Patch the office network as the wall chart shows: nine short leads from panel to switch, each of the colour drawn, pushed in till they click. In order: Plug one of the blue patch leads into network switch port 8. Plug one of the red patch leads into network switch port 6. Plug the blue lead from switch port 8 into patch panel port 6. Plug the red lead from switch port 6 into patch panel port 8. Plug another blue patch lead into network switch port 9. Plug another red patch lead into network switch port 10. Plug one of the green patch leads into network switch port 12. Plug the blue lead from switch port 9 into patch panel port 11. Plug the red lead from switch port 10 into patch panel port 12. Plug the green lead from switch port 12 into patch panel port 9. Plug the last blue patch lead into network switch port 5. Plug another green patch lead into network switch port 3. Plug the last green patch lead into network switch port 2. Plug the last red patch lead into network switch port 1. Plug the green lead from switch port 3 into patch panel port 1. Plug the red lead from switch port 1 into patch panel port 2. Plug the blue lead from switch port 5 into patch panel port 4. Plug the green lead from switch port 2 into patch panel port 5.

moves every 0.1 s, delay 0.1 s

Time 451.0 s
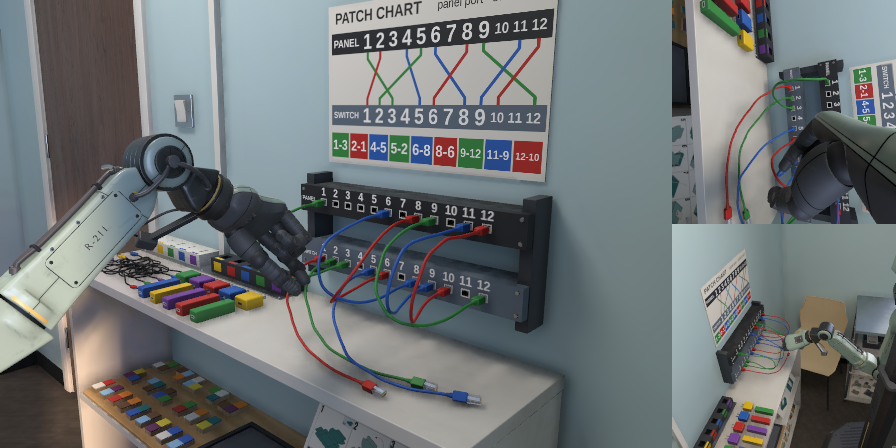C511 R488563457564574479536496593013t519534649i520579650m508552589r487548579e392559383

R528548486498526494500
R533544492497523493500
R534533501497517494500
R531522508497511496500
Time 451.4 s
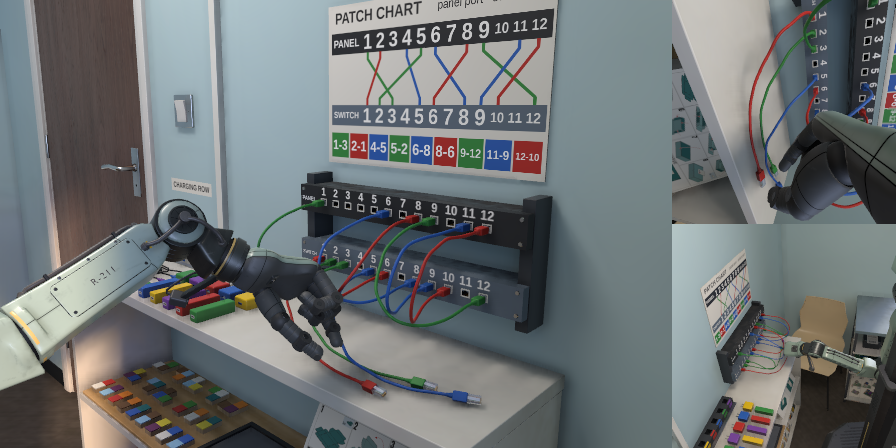C511 R500582451557568454567494574013t519534649i520579650m508552589r487548580e397559389

R522511510499506497500
R513504510
R506500506
hold
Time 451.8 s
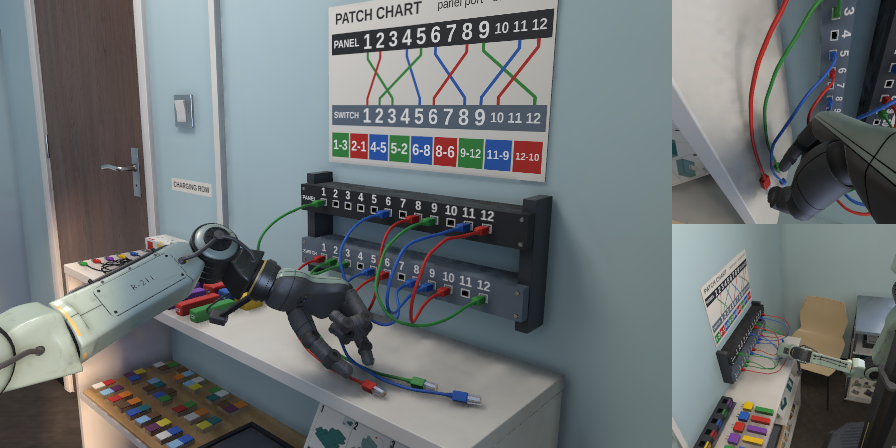C511 R508586454556565449572492569013t519534649i520579650m508552589r487548580e402558395

hold
R505502495m500501501
R510503489499500500500
R515504484
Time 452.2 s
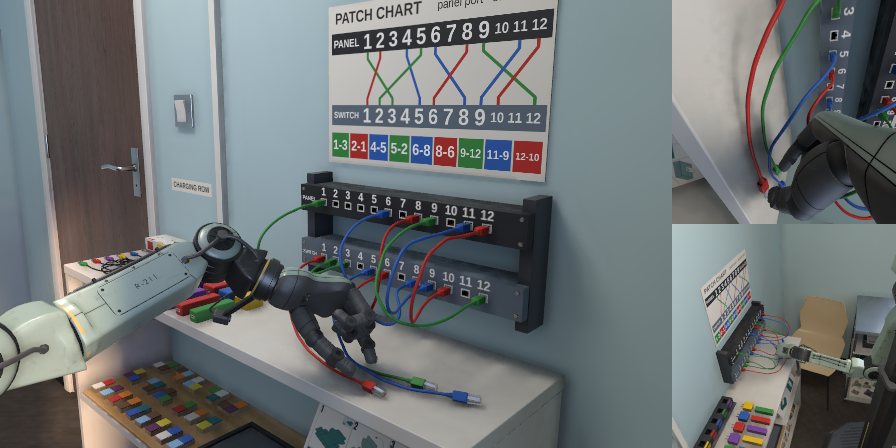C511 R510586453556565449572492569013t519534649i520579650m508552590r487548580e402558394

R518504481
R518505481500500501500
R516506482
R511508488
